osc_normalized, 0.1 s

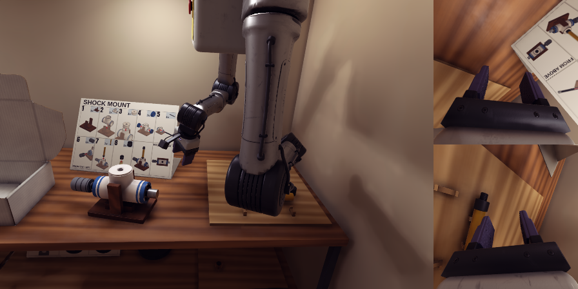R 119 41 114, -48 45 -75, -41 64 65, 50. L -117 150 129, -18 28 -94, -50 80 34, 60. Base. Camera -97 -699 539, 11 91 -39, 99 -10 6

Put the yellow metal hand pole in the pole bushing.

[0.000, 0.000, 0.000, 0.000, 0.000, 0.000, -0.07, 0.000, 0.000, 0.000, 0.000, 0.000, 0.000, -0.28, 0.130, -0.015, 0.084]
